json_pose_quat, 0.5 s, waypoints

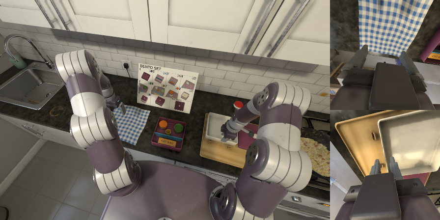R 426 -242 85, 1 0 -100, 100 -3 1, 30. L 394 426 167, 0 0 -100, 0 -100 0, 94. Base. Camera 14 19 828, 57 15 -81, 25 -97 0
{"right": {"position": [0.426, -0.242, 0.085], "rotation": [0.003, 0.718, 0.696, 0.002], "gripper": 0.030}, "left": {"position": [0.394, 0.426, 0.167], "rotation": [0.001, 1.000, 0.000, -0.001], "gripper": 0.094}, "base": [0.000, 0.000, 0.000]}

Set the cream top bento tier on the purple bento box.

{"right": {"position": [0.426, -0.241, 0.058], "gripper": 0.017}, "left": {"position": [0.395, 0.426, 0.167], "rotation": [0.000, 1.000, 0.000, 0.000]}}
